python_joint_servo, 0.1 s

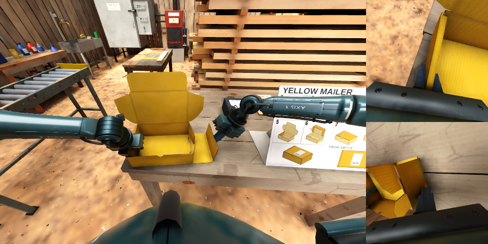R joints 99 55 -113 106 -68 53 -138, 444 -171 36, 1 46 -89, -3 -89 -46, 0. L joints 102 45 -119 122 -118 64 -95, 443 167 18, 38 -1 -93, -3 -100 0, 9. Torso joints 310. Base. Camera 112 -8 446, 75 -6 -66, -9 -100 0
right.servo_j([1.720, 0.964, -1.974, 1.850, -1.195, 0.926, -2.416])
right.gripper.move(0.000)
left.servo_j([1.777, 0.782, -2.076, 2.135, -2.054, 1.114, -1.666])
left.gripper.move(0.009)
torso.move(0.310)
base.move(0.000, 0.000, 0.000)

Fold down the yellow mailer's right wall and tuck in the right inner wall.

right.servo_j([1.729, 0.943, -1.981, 1.853, -1.213, 0.929, -2.383])
left.servo_j([1.768, 0.781, -2.080, 2.136, -2.077, 1.105, -1.653])
left.gripper.move(0.007)
